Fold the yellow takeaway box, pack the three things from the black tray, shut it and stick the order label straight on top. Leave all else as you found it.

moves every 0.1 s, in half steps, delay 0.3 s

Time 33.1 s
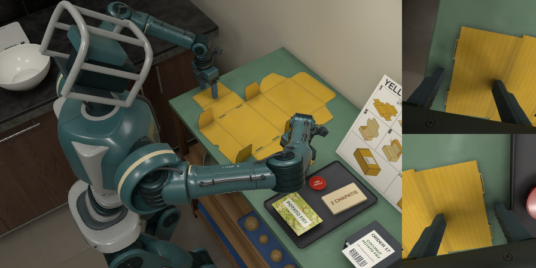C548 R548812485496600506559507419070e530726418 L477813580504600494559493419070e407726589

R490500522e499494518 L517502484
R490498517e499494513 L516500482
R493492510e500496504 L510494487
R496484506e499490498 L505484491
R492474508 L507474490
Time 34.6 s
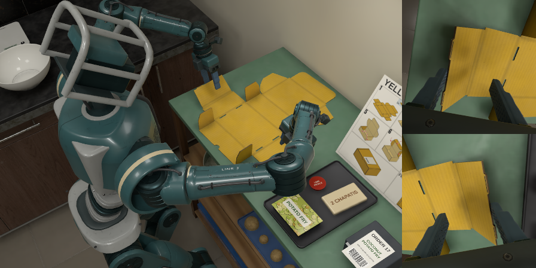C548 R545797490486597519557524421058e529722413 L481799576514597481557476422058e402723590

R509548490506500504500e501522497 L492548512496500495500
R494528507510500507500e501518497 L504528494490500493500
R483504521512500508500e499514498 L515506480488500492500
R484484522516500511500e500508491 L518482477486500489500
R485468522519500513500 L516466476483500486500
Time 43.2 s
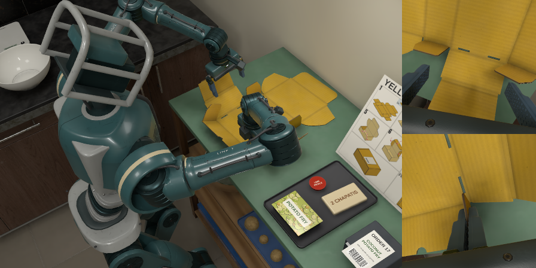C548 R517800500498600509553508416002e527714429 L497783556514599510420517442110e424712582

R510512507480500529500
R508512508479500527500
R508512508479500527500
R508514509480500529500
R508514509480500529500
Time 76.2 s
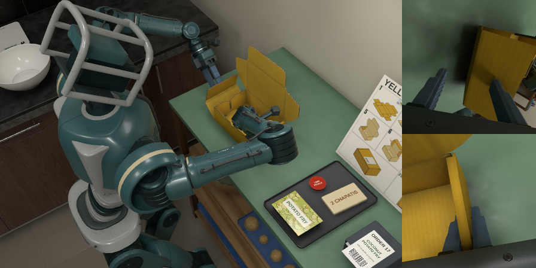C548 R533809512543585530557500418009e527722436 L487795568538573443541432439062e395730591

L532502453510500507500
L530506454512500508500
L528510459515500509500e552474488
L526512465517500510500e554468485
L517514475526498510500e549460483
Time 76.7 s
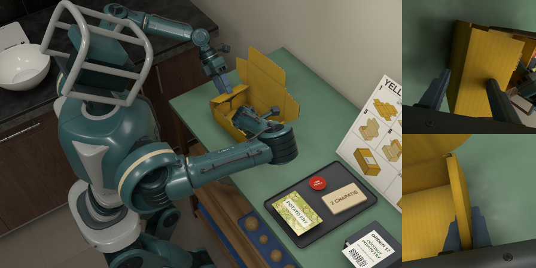C548 R533809512543585530557500418009e527722436 L496794556536577447543436436053e404728590

L510516489532498508495e544456481
L506518499535498504500e536462482
L503520503538496501491e530468483
L505520502537496499500e530476483
L507522501535496495500e528488485
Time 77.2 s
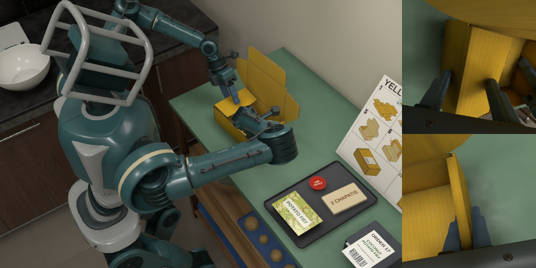C548 R533809512543585530557500418009e527722436 L500798550530590467549456425049e417719586

L506524504536494493500e526502489
L507526506535494491496e522522495
L508524508535492489500e524528494
L508526508532490488500e525532493
L508524508531490486500e528532490
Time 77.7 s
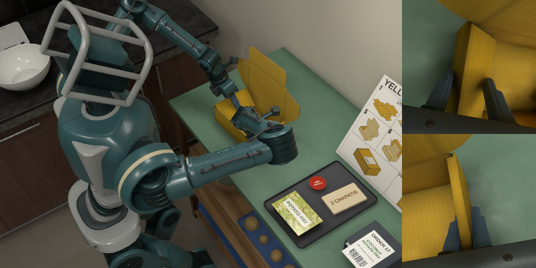C548 R533809512543585529557500418009e527722436 L501802551533594501551482416040e424713582

L508520508531492486490e531524486
L502512510518496490485e513512494
L498506510501502493490
L494506511494502496490
L493506514495502498490
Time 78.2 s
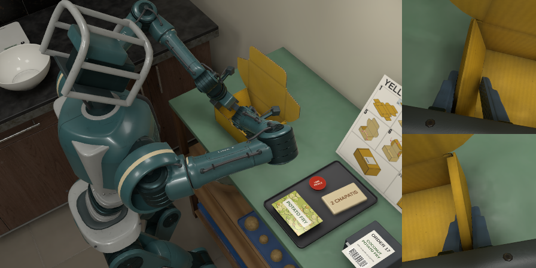C548 R533809512543585529556499417010e527722436 L502807553543585530556501417030e431720579

L495506513501500502490
L496508511504496505490
L498514505
L500522504
L500530504
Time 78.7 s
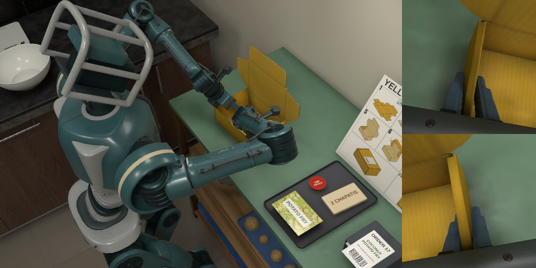C548 R533809512543585529557500418009e527722436 L501808555545585528555499417014e428721581

L499532503499500503497e501530502
L499534503e501532502
L501540502e501536502
L501544502
L501548502
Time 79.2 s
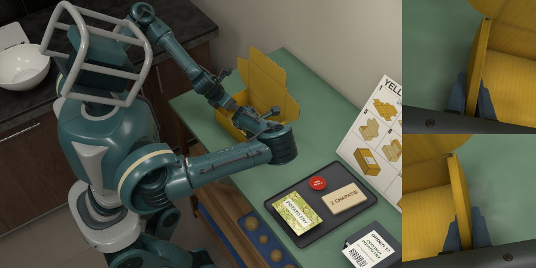C548 R533809512543585529556500417009e527723436 L501809555544585530557500418010e429723581

hold
L502546504
hold
hold
L502530504
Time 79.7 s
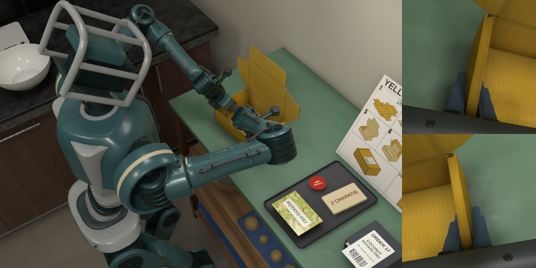C548 R533809512543585529556500417009e527723436 L501810555542586529557500418011e428725581

L502516504
L502502504
L503490503
L504488505
hold
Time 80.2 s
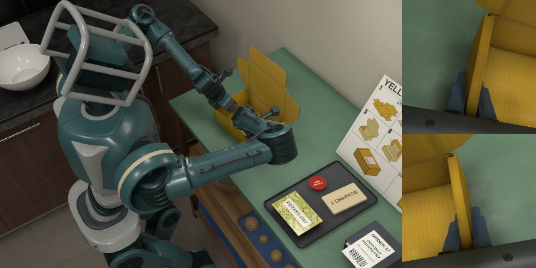C548 R533809512543585529556500417009e527723436 L501810555542586528556500417011e428725582

hold
L503498501
L503500501500500496496
L503504501
L502510499501500497495
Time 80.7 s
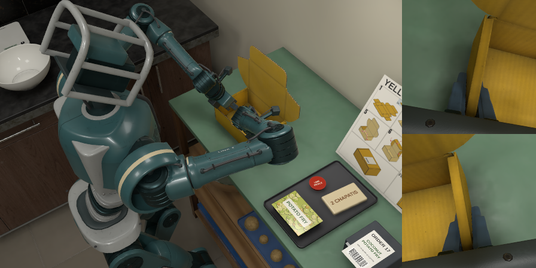C548 R533808512543585529556500417010e527722436 L501809555542586529556500417009e428725582

L502512499
L502516499
L500522500
L500530500e507514497
L500536500
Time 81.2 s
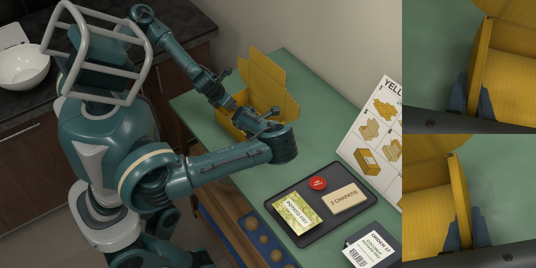C548 R533808512543585529556500417010e527722436 L501809556543586529556500417009e427725582

L500544500
L500552500
L500558500
L500558500
R503504503500500500500 L503504503500500500509
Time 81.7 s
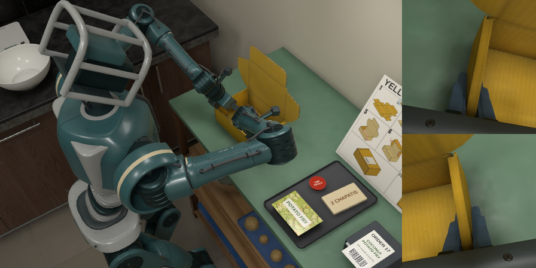C548 R533809512543585529556500417010e527723436 L501810556543585530556500417009e428725582

L503504503500500500490
R504504500500500500500 L508506503501500497497
R500504500 L500508500
L500508500500500500495
R500504500500500500508 L500508500500500500510
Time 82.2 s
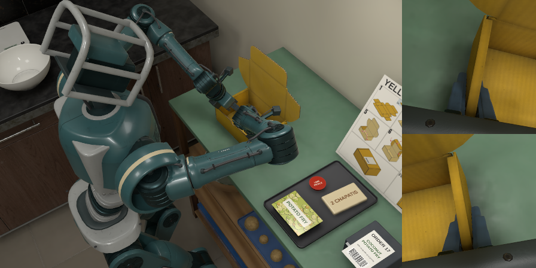C548 R533809512543586529556500417010e527722436 L502810556543585529556501417009e428725582

R504504498 L500508500501498497509
R506496499 L500498500
R506474499 L500476500501498497500
R504446500 L500448500e490466502
R502422499499498498500 L498422501e484448503
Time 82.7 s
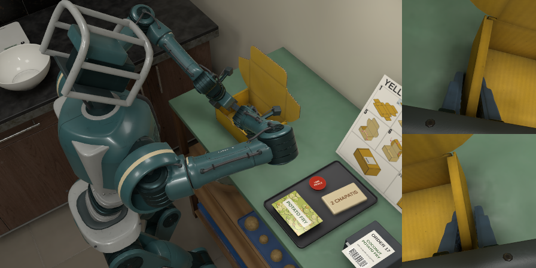C548 R533809512542586529556500417017e527722436 L502810556544585530556500417018e428726582

R502416495499496498540 L496414502501504502512
R506428484496490502540 L492424506500512504500
R511446471493482503540e497458453 L484438514500518509500
R515466459488474503540 L478456519500526511500
R519478448486468504540 L475468522501532513500
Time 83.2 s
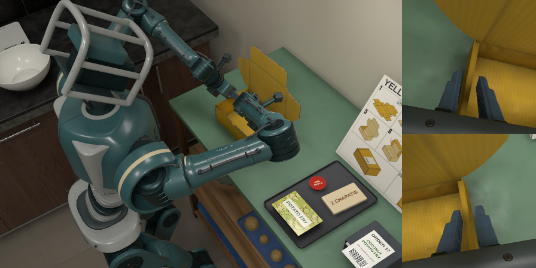C548 R534792511543586529558499418024e527713431 L501793556544585529555500416028e424717583

R519486444486466504540 L473472523499534513500
R519486444486466504540 L473472523499534513500
R516486443486466504536 L473472523499536513500e455486507
R516488443486466504500 L475472522499536513500
R512498442486466504500 L482470519500536511500
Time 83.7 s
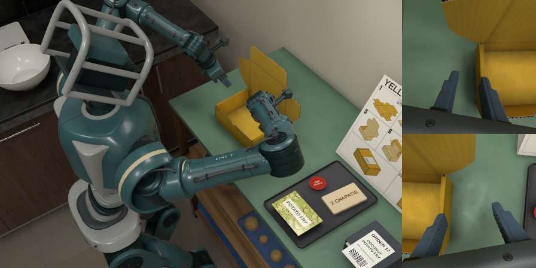C548 R539784499532590530577494437069e527706415 L495782561541589517531504405030e411710586

R508506440484466503500 L489470516500536509500
R503510437484466503500 L499470513501536508500
R501512438486466504500 L505468511501536506500
R503514437486466504500e491526449 L508468509500536504500
R503514437486466504500 L507468510500536504500
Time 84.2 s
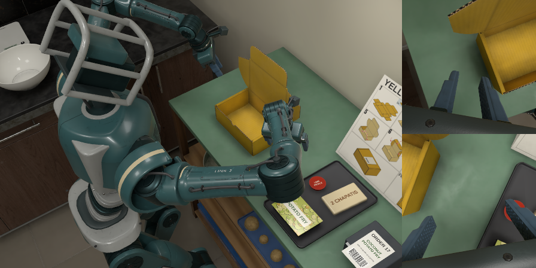C548 R542782483520594526593490465101e525707399 L490774566536593504497505400030e400708587

R501514438486466504500 L507468510501538506500
R501514438486466504500 L507468510499538507500e515492495
R502514436486466504500 L507468510498536505500e515492495
R504514435486466504500 L509470511500536504500e517492495
R505514437486466502500 L514476511500536504500
